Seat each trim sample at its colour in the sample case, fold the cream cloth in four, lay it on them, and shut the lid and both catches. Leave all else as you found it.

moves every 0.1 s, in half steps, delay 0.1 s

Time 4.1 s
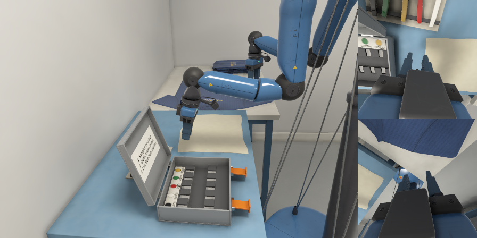C524 R598615619500600500576500566045e651573563 L500623488484599504524500597028e588575476

B509493493
B504497496
hold
hold
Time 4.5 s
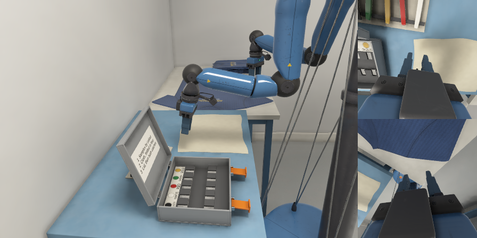C524 R600615624500600500577500564045e652573566 L500623495484599504526500597028e588575480

hold
hold
hold
L487502505
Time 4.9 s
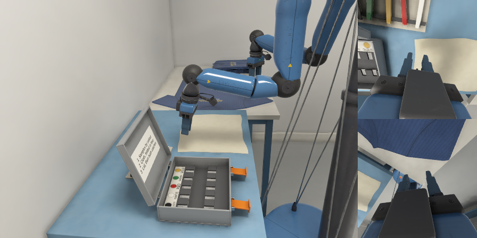C524 R600615624500600500577500564045e652573566 L500623494484599505526500597028e588575480

L467506504
L438512503500498500500
L417516506
L406520510500498500500
